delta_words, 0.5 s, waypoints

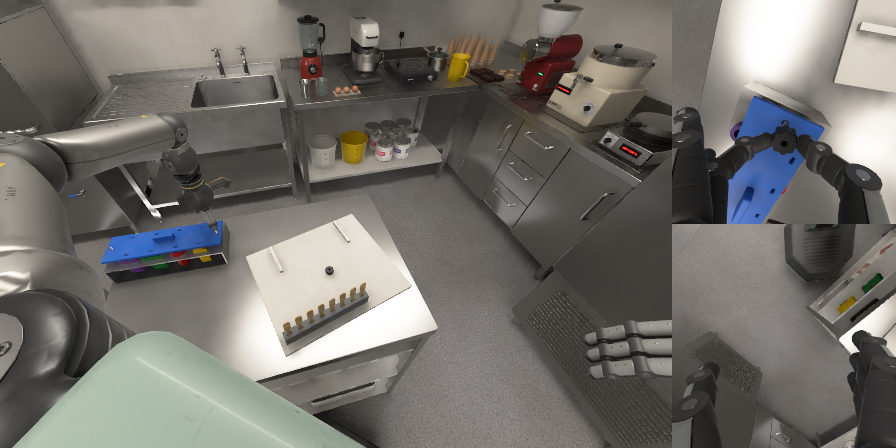R 414 381 82, 0 100 0, -90 0 43, 126, tips 0 -75 145, 23 74 147, 0 74 147, -23 74 147. L -389 610 570, -2 100 2, 56 2 -83, 21, tips 0 21 144, 23 -87 142, 0 -18 146, -23 -78 145. Base. Head 25 47. Camera 747, 0 74 68, 100 0 0

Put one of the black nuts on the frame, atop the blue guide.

R right 0 L down 16 tipaway 0 close 14t500491497i500499499m500514495r500500500 B500500500 E499500
